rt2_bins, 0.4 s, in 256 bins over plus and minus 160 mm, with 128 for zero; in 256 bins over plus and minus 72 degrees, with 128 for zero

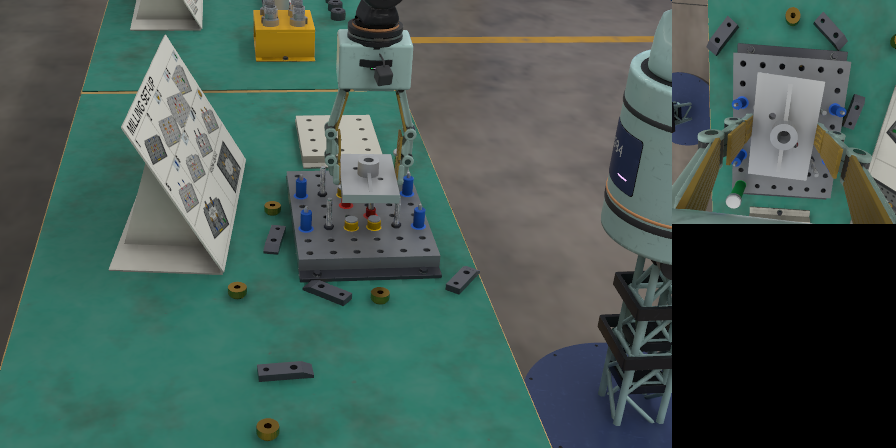R 657 134 122, 0 2 -100, 100 -6 0, 95. Camera 902 1644 904, -11 -86 -50, -99 11 3

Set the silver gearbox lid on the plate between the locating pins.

0 134 104 119 128 128 134 131
